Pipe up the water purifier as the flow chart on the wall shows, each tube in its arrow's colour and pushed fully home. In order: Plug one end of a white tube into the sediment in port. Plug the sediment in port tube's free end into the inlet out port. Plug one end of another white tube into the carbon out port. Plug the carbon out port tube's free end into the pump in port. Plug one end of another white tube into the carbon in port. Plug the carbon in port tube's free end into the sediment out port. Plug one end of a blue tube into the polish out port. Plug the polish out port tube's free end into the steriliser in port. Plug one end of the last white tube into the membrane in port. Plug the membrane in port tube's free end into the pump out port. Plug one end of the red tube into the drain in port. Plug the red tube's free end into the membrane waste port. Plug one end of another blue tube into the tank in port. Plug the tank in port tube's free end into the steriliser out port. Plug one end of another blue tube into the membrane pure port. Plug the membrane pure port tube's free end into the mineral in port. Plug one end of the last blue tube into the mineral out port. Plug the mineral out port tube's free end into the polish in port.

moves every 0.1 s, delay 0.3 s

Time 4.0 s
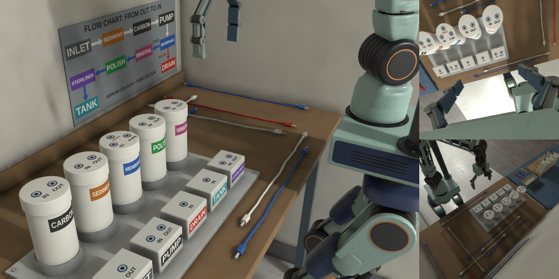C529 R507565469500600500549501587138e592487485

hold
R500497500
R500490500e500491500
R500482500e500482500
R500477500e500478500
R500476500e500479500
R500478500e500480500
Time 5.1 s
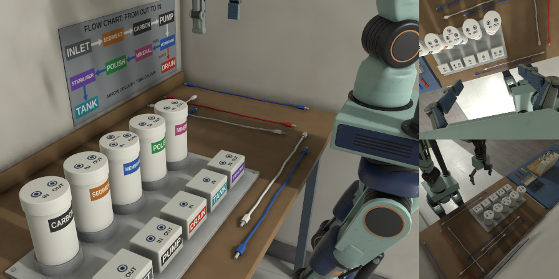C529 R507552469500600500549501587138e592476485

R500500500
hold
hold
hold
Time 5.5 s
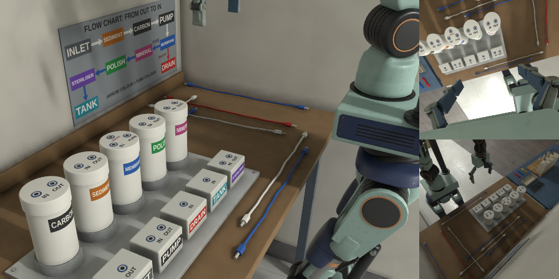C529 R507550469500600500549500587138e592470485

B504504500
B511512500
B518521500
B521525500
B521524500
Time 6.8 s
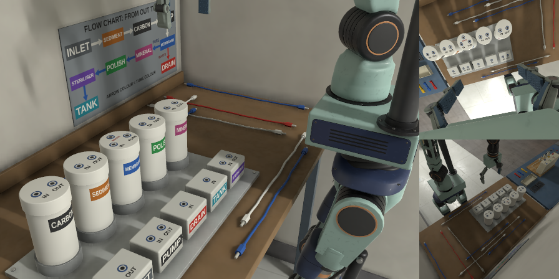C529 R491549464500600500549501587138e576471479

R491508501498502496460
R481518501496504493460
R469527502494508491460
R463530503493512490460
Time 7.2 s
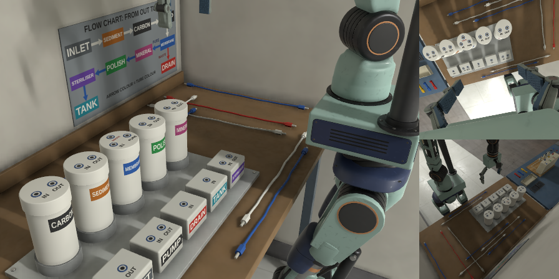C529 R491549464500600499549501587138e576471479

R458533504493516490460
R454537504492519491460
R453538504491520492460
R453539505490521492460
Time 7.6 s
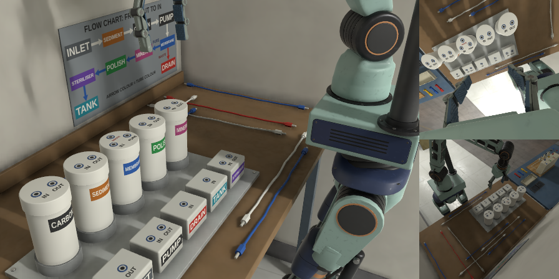C529 R477561465514598489561500579093e556476478

R454540505490523494469
R456542504492524496500
R458543503495524499500
R458546501497525500500
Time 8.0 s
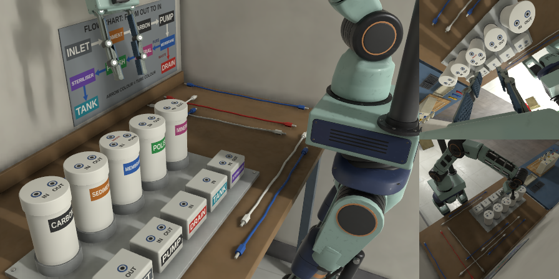C529 R456577466521593471582499557035e530493482

R461547500496525500500
R463549499494525501500
R465550499491523501500
R467553498489522501500
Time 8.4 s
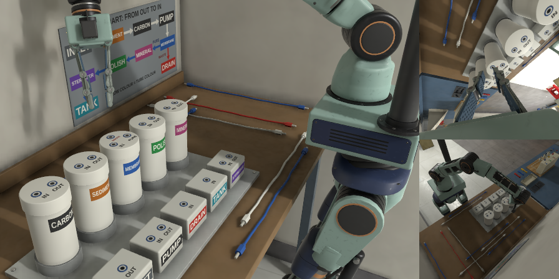C529 R440594468514590459596499530026e515511487

R469554497487521502500
R471552496487520503500
R475550496488518504500
R479545495489516504500
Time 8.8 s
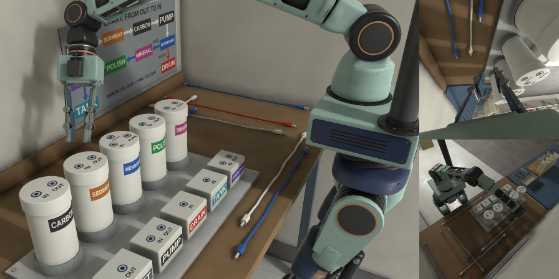C529 R423619467497583444600499493026e507528493

R484538496492514504500
R489532497495512503500
R494524498498507502500
R498519499499503501500
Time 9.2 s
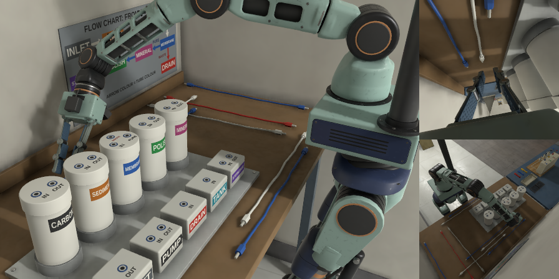C529 R413640465479571433595499468026e504545500

R500511500
R500505500
R500501500
hold
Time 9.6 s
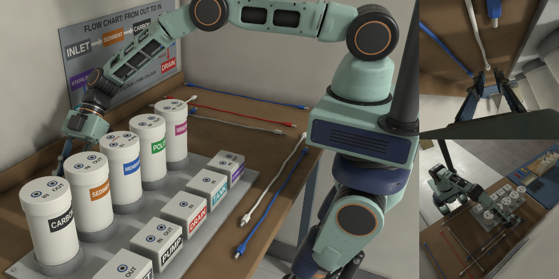C529 R411650465471568433592499460026e503553502

hold
R499504497500504501496
R498508495500507501500
R499509496500505500500
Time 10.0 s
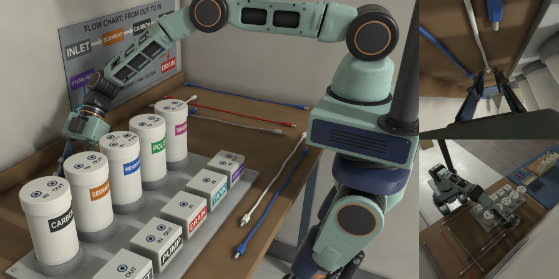C529 R411651465471568433592500460026e503554502

R500508499500502500500
R500508500
R500507500
hold
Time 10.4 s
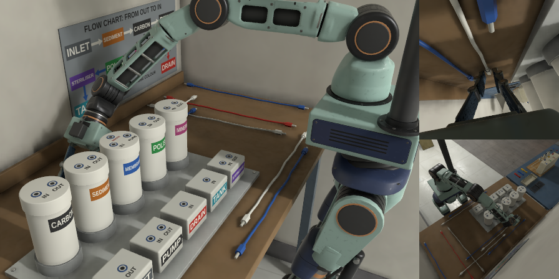C529 R411654463466568435589500454022e503552503

R500506500500500500490
R500506500501500500490
R500506500501500500490
R499506500501500500492
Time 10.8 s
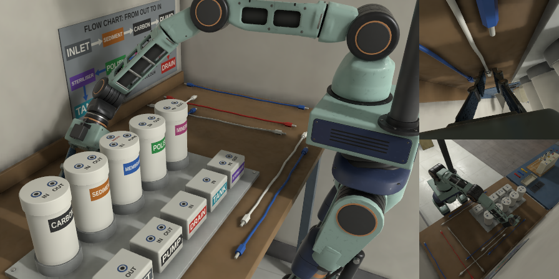C529 R411654463466567434589500454022e503554503

R499506501501500500492
R499506501501500500493
R499506501501500499493
hold
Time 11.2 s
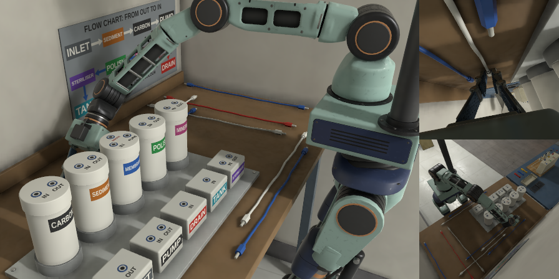C529 R411655463466567434589500454014e503554503

hold
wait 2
R499497501502499499500
R499488502504497499500
R502475505508492497500
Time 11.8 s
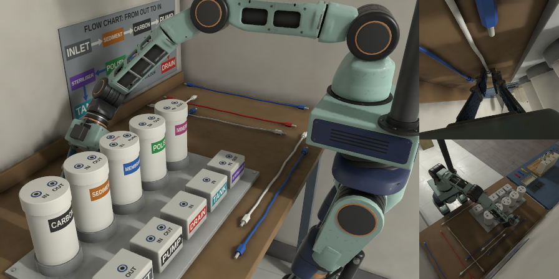C529 R411654463466567434589500455014e503554503

R507467509513487495500
R509458512516484494500
R510450514519482494500
R510444515520481495500
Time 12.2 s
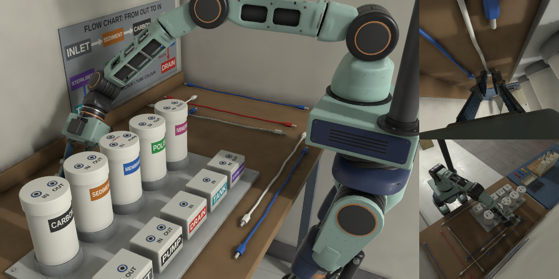C529 R411649464471572437591501459014e503550500

R510442513521481496500
R509440510522481497500
R509439507523481498500
R508440504524482500500
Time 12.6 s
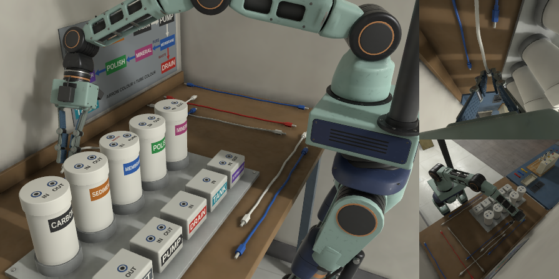C529 R415632469489586450598501480014e503539491

R507440500524483502500
R506440493525485504500
R504441486527489505500
R505449474528494506500
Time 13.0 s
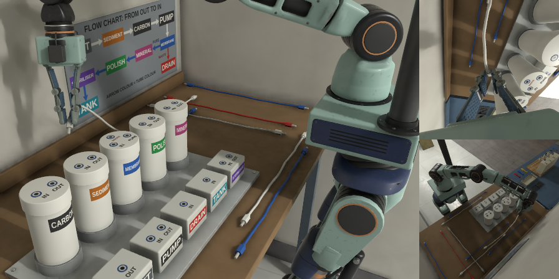C529 R419603473501599484599501511014e506529479

R505460462529498507500
R509480448527499507500
R512501438523499506500
R516520439518500505500
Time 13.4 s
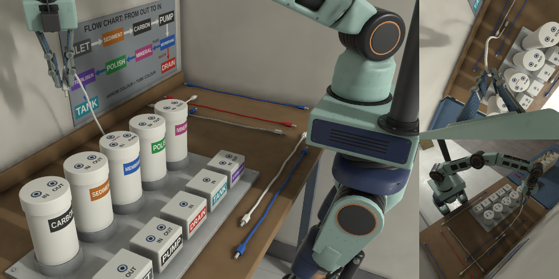C529 R422579468494597522596500527014e513519462

R519532445513500504500
R521537452509500503500
R520536459506500502500
R518533470506500501500
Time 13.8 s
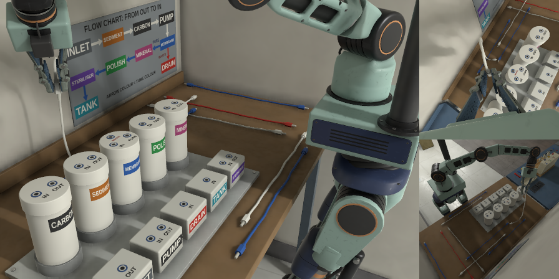C529 R426576447486585550596500527014e518527439

R515529478506500501500
R509524488504500501500
R503519496
R500512500
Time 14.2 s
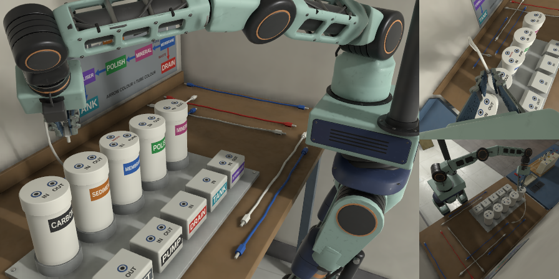C529 R434591427482577562596500527014e523538426

R500505500
R500502500
hold
hold
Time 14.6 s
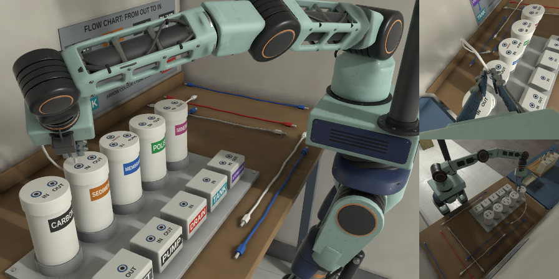C529 R437601423482573566596500527014e524543423

hold
hold
hold
hold
